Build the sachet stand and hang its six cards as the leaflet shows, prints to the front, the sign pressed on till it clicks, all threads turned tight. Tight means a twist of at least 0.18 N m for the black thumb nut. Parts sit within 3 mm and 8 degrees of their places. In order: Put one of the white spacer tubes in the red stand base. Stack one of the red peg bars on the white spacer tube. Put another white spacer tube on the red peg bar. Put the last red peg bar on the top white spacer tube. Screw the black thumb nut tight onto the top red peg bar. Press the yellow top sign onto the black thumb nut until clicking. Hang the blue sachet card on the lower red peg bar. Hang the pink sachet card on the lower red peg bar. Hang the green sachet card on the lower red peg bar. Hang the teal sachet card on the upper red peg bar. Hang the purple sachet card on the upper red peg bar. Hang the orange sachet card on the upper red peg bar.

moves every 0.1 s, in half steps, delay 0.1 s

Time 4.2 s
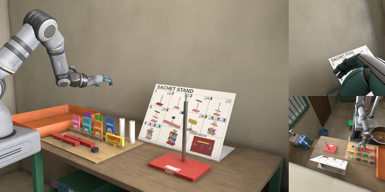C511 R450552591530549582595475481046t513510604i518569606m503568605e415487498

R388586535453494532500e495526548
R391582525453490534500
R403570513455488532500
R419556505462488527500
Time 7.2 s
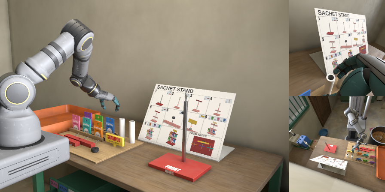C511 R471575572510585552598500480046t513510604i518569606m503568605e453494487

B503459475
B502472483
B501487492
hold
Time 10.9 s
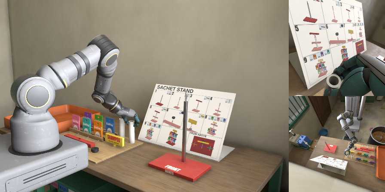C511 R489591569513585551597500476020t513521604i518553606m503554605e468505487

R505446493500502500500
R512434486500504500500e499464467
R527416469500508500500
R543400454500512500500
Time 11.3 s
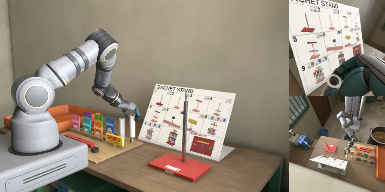C511 R490581567514585551597500474020t513521604i518553606m503554605e467499482

R555384441500518500500
R562376432500520500500
R567372429500522500500
R569372425500522500500e466440427
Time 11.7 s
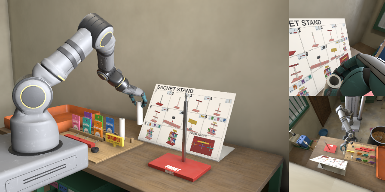C511 R501560556519585550593500464020t513521604i518553606m503554605e463487470

R569374423500522500500e465450432
R572376421500522500500
R572378421500524500500
R572378421500524500500
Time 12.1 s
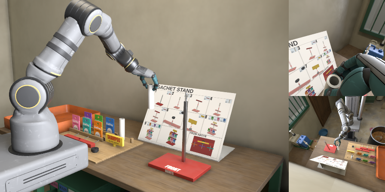C511 R513539543526585547588500452020t513521604i518553606m503554605e457479459

R574380420498524500500
R576384416498524500500
R581398412500526500500
R586418407500528500500
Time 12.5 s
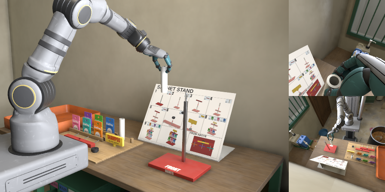C511 R526520529532585542580500440020t513521604i518553606m503554605e452476454

R586456409500528500500
R578490416500526500500
R560512436500520500500
R543518456500514500500
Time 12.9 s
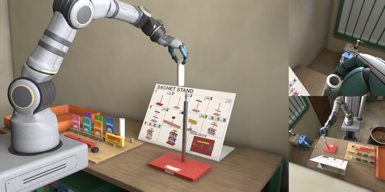C511 R539515514537585537570501429020t513521604i518553606m503554605e454477451

R523514477
hold
hold
R500500500
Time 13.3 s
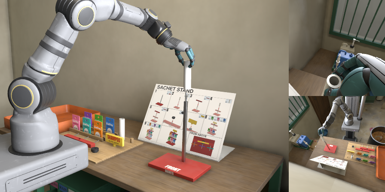C511 R542517511539585536568501427020t513521604i518553606m503554605e456477451

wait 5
R498500502
hold
hold
Rt502514497
hold
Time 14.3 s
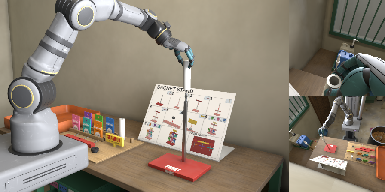C511 R542517512539585536568501427020t513521604i518553606m503554605e455477451

hold
R502500498498500502500
R504502499495500503500
R504506499493500505500
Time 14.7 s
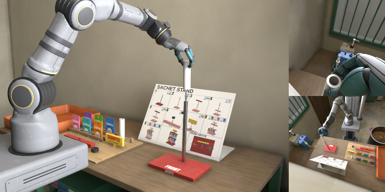C511 R542517512538585536568500427020t513521605i518553606m503554605e456478451

R504508501495500505500
R504514501495500503500
R504520501497500504500
R502530500
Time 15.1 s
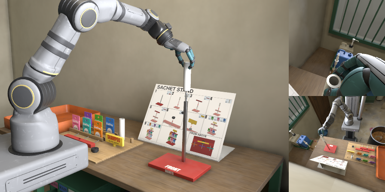C511 R542519512536587533568500427020t513521605i518553606m503554605e458479452

R502538500
R500546500e511506493
R500552500
R500558498
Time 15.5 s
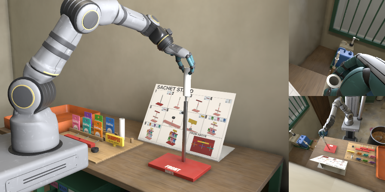C511 R542525512535588533568500427020t513521605i518553606m503554605e460480451

R500566500
R500576500
R500586500
R500592500
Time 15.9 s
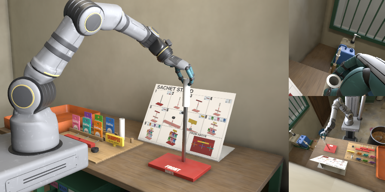C511 R542537511535588533568500427020t513521605i518553606m503554605e462481451

R500594500
R500594500
R500594500
R500594500
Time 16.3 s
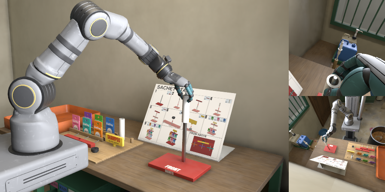C511 R542553511535588533568500426020t513521605i518553606m503554605e467485453

R500594500e537538509
R500594500
R500596500
R500594500
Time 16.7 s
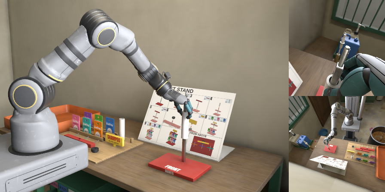C511 R542569511535588533568500426020t513521605i518553606m503554605e473492455

R500592500
R500578500
R500564500
R500546500
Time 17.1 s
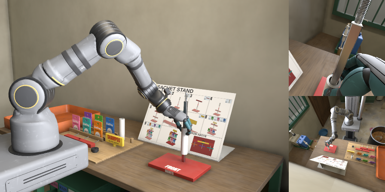C511 R542584511535588533568500427020t513521605i518553606m503554605e477498458

R500534500
R500520500
hold
hold
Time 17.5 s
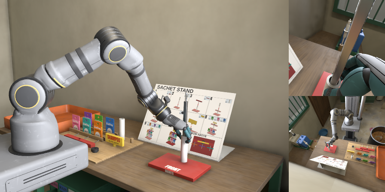C511 R542590512535588533568500427020t513521605i518553606m503554605e479501459

hold
R500498498t500511498i499492498
Rt500504499i500497499m500499499
Rt500499500i500501500m500501500
Rt500499500m500502500
Rt500499500i500502500m500502500
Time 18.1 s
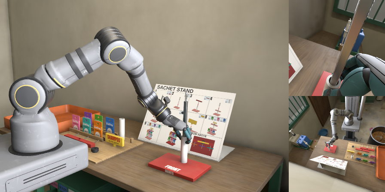C511 R542590511535588533568500427024t513519605i518555606m503556605e479501459

Rt500498500i500502500m500503500
Rt500495500i500507500m500506500
Rt500491500i500511500m500510500
Rt500494500
Rt500497500
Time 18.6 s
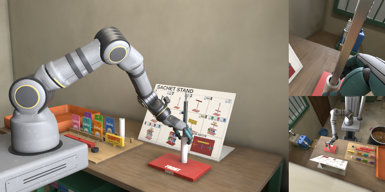C511 R542590511535588533568500427041t513512605i518565606m503565605e479501459

hold
R498494498t500504500i500498500m500499500
R491478493t500511499i500493499m500497500
R482462487t500504500i500497500
R472448486498496500500i500499500e473456476
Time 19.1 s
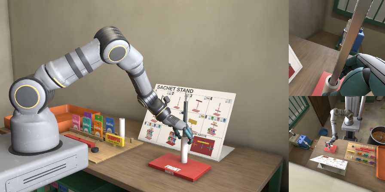C511 R542588511535588533568500427034t513517605i518562605m503565605e477498458

R455450492496492501500i500501500e469454475
R432470511491480507500
R409492532486468510500
R386510551482456514500
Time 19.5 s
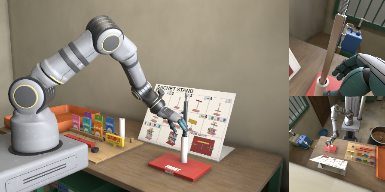C511 R533581510531589532573499431034t513516605i518563605m503564605e472491455

R368518560480450515500
R360520565478446515500e480486525
R357520567476446513500e485494532
R357522567474446511500e490500541
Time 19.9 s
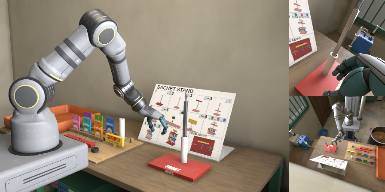C511 R510584520515595528589499455034t513516605i518563605m503564605e468488460

R355522566473446508500e491506549
R355522566473446506500e492512557
R355522568473446506500e491518565
R355520568473446504500e488524573
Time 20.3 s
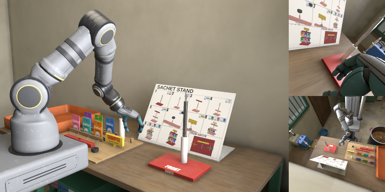C511 R485588531504599516599498486034t513516605i518563605m503564605e467490469

R353522568473446502500e483530580
R353522568474444498500e476536587
R353522568474446496500e467542592
R353522568475446494500
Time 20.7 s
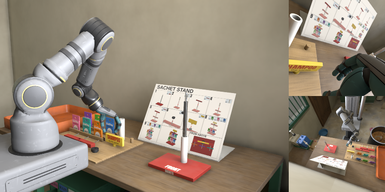C511 R460591542501600500598498518034t513516605i518563605m503564605e463496484

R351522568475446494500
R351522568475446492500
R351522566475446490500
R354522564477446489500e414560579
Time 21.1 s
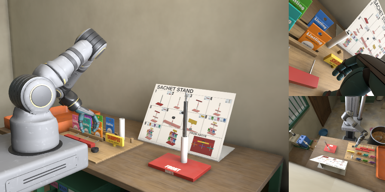C511 R435595553508599486588500548034t513516605i518563605m503564605e451504499

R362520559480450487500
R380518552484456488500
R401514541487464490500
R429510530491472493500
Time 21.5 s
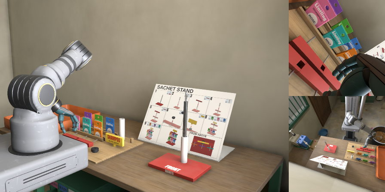C511 R413599563521595478571501571034t513516605i518563605m503564605e436513509

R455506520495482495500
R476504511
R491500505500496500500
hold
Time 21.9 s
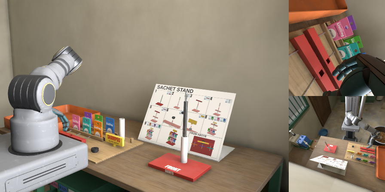C511 R405600566526594477563501577034t513516605i518563605m503564605e431516511

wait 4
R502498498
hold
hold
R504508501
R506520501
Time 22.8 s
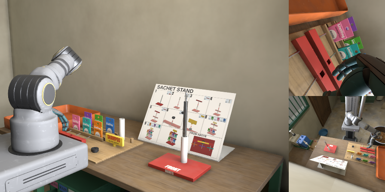C511 R405600566526594477563501578034t513516605i518563605m503564605e432516511

R506530503
R504534501500502500500
R502534500
R502532498
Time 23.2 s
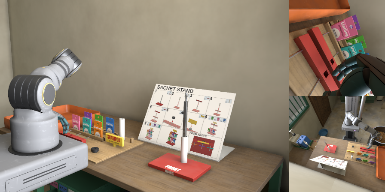C511 R405605566526594477563501577034t513516605i518563605m503564605e431519512

hold
R500510500
hold
hold
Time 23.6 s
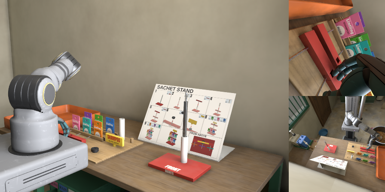C511 R405608566526594477564501577034t513516605i518563605m503564605e430521513

R502498498
hold
hold
R497500494
R490500486
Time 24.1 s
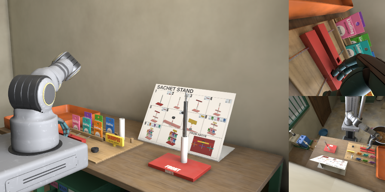C511 R405608566526594477564501577034t513516605i518563605m503564605e430521513

R485500480
R485498478
R488490482
R491478489
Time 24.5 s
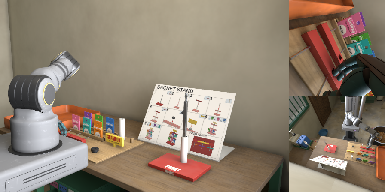C511 R403608563526594477564501577035t513516605i518563605m503564605e429520512

R494466501506500499500
R494462513513500496500
R492466529523498491500e484494500
R488472539530498488500
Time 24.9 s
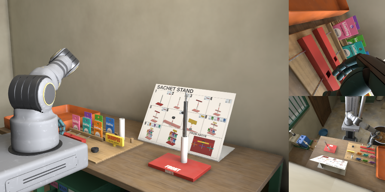C511 R401603565528595483563495577035t513516605i518563605m503564605e428517512

R488480539528498488500
R492486531524500489500
hold
R501494508
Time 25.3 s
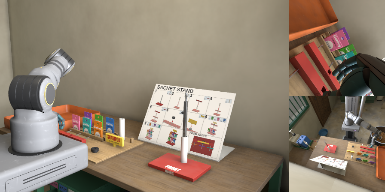C511 R400600571534594497562480576035t513516605i518563605m503564605e424518512

hold
hold
hold
R504508501
R506518501500502500500
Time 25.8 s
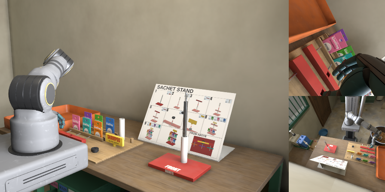C511 R400600571534594498562479576035t513516605i518563605m503564605e424518512

R508528501
R508530501
R508534501
R508534501
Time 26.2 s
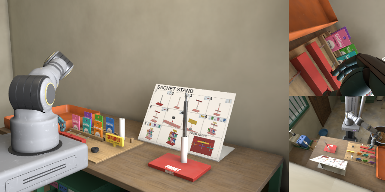C511 R401605572534594497563479575035t513516605i518563605m503564605e423522513

R506534499
R506530499
R504522499
hold
